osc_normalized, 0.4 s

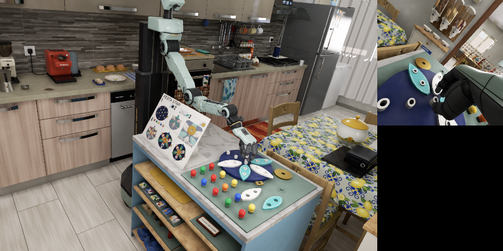R 906 -36 71, 16 -1 -99, 99 4 16, 23, tips 19 34 148, 30 77 150, 8 77 150, -13 49 74. Base. Camera 1628 -1123 812, -67 60 -43, 62 78 11

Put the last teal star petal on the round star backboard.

[0.000, 0.000, 0.093, 0.000, 0.000, 0.000, 0.57, 0.000, 0.000, 0.000, 0.000, 0.000, 0.000, 0.000, 0.000, 0.000, 0.000, 0.001, 0.016, 0.000, 0.000, 0.000]
